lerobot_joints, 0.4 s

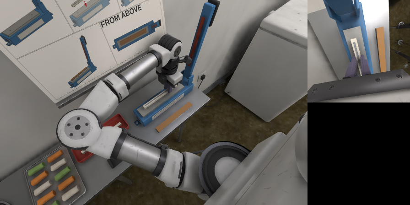R joints -40 107 80 122 70 89 7, 600 -158 96, -1 0 -100, -100 0 1, 13. Torso joints 519. Base. Camera 293 134 646, 45 -30 -84, -63 -78 -6
{"j1.pos": -40.4, "j2.pos": 107.1, "j3.pos": 79.8, "j4.pos": 121.8, "j5.pos": 69.9, "j6.pos": 89.4, "j7.pos": 7.5, "grip.pos": 12, "t1.pos": 519.4, "forward.pos": 0.0, "left.pos": 0.0, "turn_left.pos": 0.0}

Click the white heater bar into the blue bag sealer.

{"j1.pos": -40.3, "j2.pos": 107.0, "j3.pos": 80.0, "j4.pos": 121.9, "j5.pos": 70.2, "j6.pos": 89.3, "j7.pos": 7.4, "grip.pos": 0, "t1.pos": 519.4, "forward.pos": 0.0, "left.pos": 0.0, "turn_left.pos": 0.0}
